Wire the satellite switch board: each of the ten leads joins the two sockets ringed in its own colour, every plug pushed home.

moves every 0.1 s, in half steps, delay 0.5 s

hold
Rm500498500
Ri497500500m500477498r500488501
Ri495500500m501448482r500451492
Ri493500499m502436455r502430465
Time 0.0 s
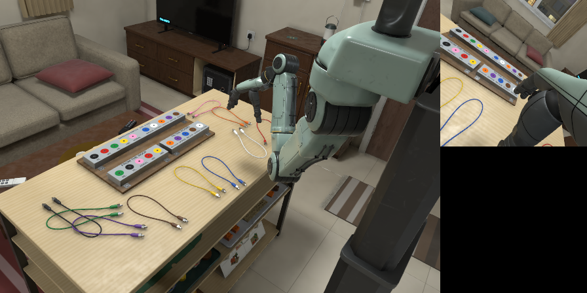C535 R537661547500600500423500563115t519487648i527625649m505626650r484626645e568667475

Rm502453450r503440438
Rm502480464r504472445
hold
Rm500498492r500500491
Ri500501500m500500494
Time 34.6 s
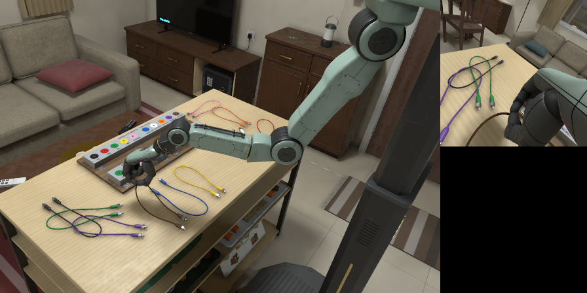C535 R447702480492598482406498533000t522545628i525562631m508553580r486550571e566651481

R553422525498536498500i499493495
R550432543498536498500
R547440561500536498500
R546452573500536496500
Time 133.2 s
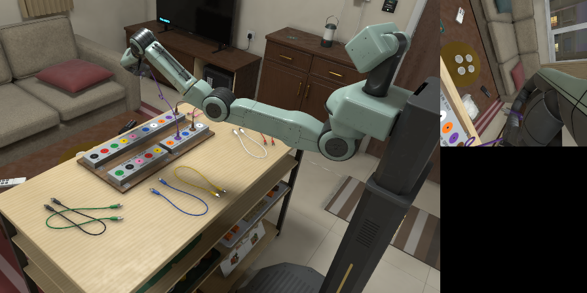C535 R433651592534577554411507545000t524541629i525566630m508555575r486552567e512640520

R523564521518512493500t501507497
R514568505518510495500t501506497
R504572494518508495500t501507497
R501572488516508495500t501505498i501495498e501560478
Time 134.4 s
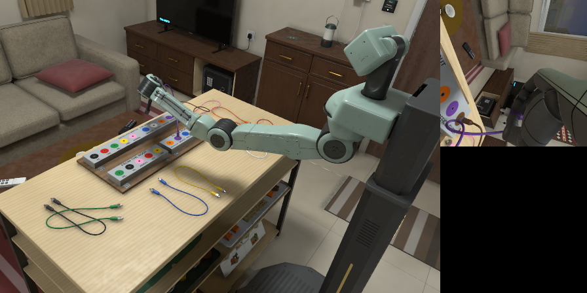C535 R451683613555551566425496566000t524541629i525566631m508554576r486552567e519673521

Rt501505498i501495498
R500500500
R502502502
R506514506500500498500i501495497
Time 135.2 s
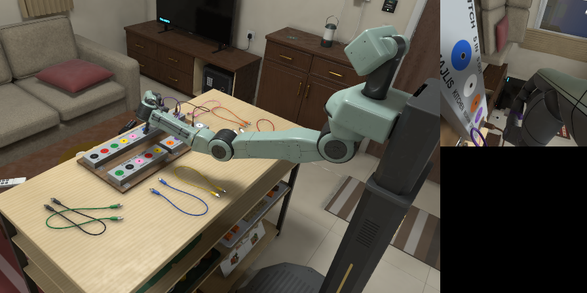C535 R451698610558543570426490567000t524541629i525566631m508554576r486552567e520681517

R519512519
R513510513
R508510506
R502508504
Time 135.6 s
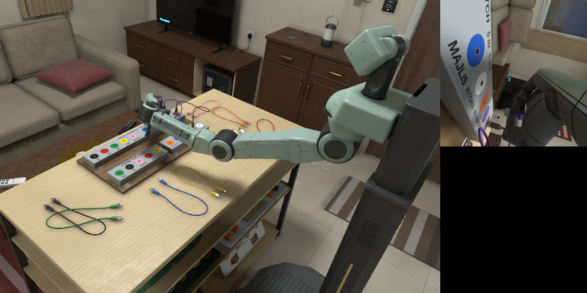C535 R453703613559542569426493567000t524541629i525566631m508554576r486552567e521682518

R500508502
R500508500
R500508498
R500506500
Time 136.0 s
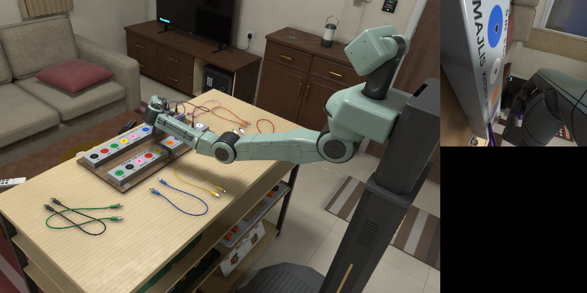C535 R457706617559542569426494567000t524541629i525566631m508554576r486552567e524685520

R500504500
R502504500
hold
Rt500507497i501494497
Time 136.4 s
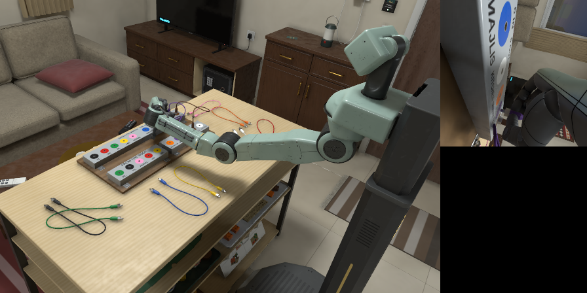C535 R457708617559542569426494567000t524541629i525566631m508554576r486552567e524686520

Rt500508496i501493496
Rt501510495i502491495r500499501
Rt502515493i503486492
R500504500t502518491i503484490
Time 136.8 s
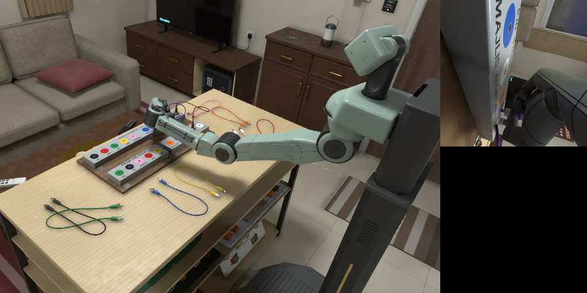C535 R457709617559542569426494567000t524541629i525566631m508554576r486552567e524686520

R500510500
R502514498i504483490
Rt503518490
R502512500498500498500i503482489
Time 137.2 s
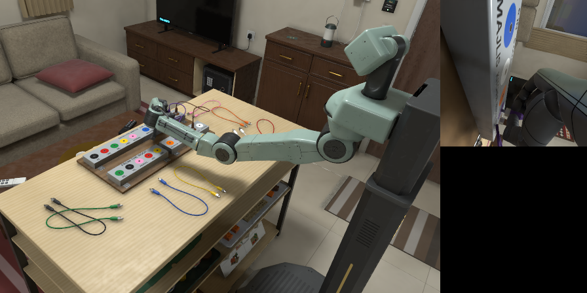C535 R457709617559542569426494567000t523542629i525566631m508554576r486552567e524686520

hold
hold
R504514500t504520489i504481487
R506518500t504521488i504479486
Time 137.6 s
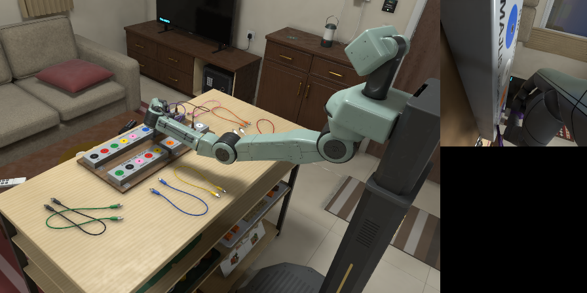C535 R457710617559542569426493567000t522542629i525567631m508554576r486551568e524686520

R506522500
R504526500t504521488
R504528498
R504530498
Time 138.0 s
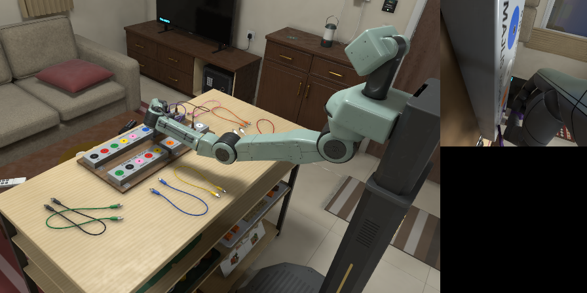C535 R457710617559542569426494567000t522542629i525567631m508554576r486551568e524686520

R506534498t504521488
R506536498
hold
hold
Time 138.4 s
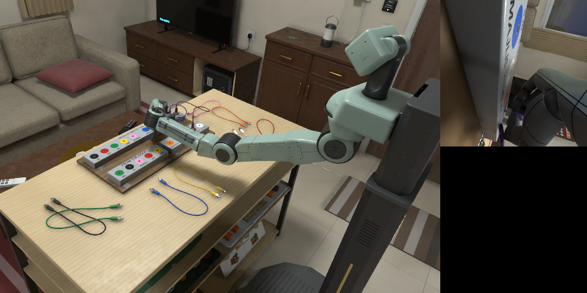C535 R458711617559542569426493567000t521543629i525567632m508554576r486551568e524686520

R506518502
R504510502
R504508502
hold
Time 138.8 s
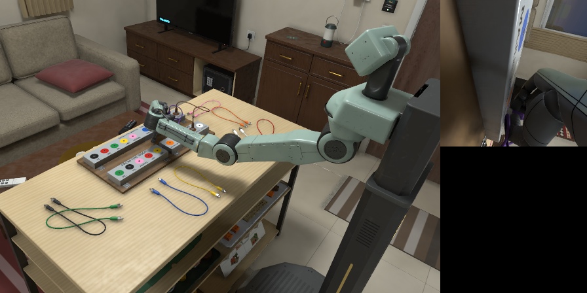C535 R457712616559542569426493567000t520544628i525568632m508554576r486551568e524687519

hold
R502504500t504517490i504480487m500501499r500501499
R502498498t503513493i503484490
R502492498t503509495i502488493
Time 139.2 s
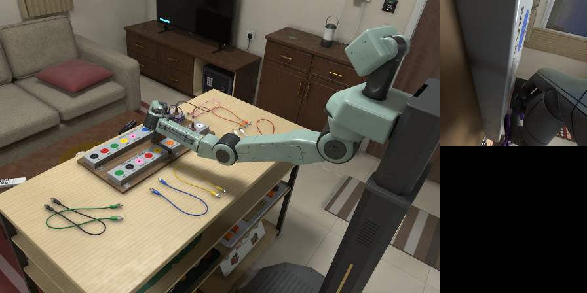C535 R457712616559542569426494567000t521544628i525568632m508554576r486551568e524687520

R502486500t502507497i502490495
R502482500t502506498i502491496
R502478500t500505498i501493496
R502480500t500504498i501493497m500499501
Rt499504498i501494497m500499502r500499501
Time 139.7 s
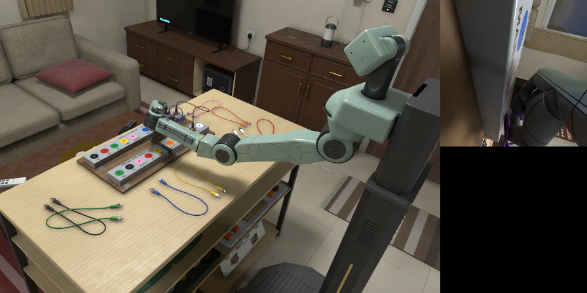C535 R457712616559542569426494567000t521544628i524568632m508555575r486552567e524687519

R504488500t499503498m500499503r500499502
Ri501495497m500499503r500498503
Rm500500503r500499503
Ri501495498m500500503r500499503
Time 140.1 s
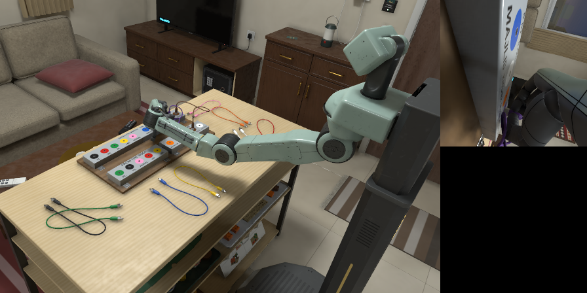C535 R457710616559542569426495567000t524543629i524567632m508555575r486552567e524687519

R502494500
R502498498t499502499i500496498
Rt500501499i500499499m500500499r500500499
R502498500t501500500i500500499
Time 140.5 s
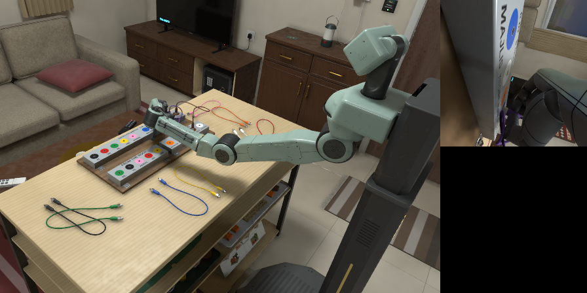C535 R457710616559542569426495567000t523543629i525567632m508553578r486551569e524687519

Rt501499500i500501500
Rt500498500
Rt500498500i500501500
Rt500496500i500503500
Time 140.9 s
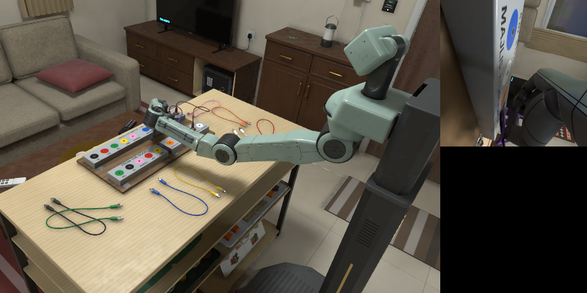C535 R457710616559542569426495567000t523543629i524568632m508553581r486550572e524687519

Rt500496500i500507499m500500503r500499503
Rt499498500i499506499m500499506r500499506
Rt499500500i499502499m500500507r500499506
R498500498t499500500i499500500m500500506r500499505
R487494485t500497500i500502500r500500503
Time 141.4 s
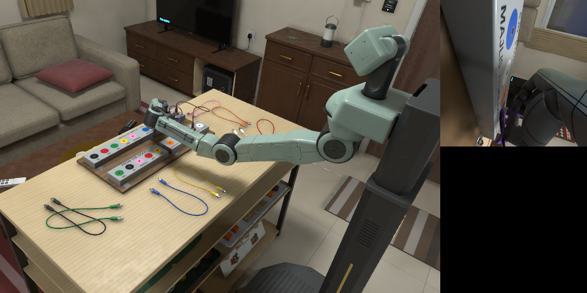C535 R457709616559542569426495567001t523541629i524569632m508553580r487550571e524687519

R474486470r500500502
R462472458t500497500m500500501
R459460454r500500501
R464448460500500502500
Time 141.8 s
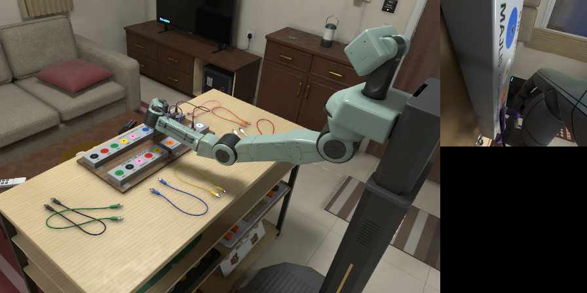C535 R457709616559542569426495567006t523538629i524575631m508552585r487549576e524687519

R472440470500504506500
R489436489495510516500
R506436506493516526500m500500501
R519430521494520530500
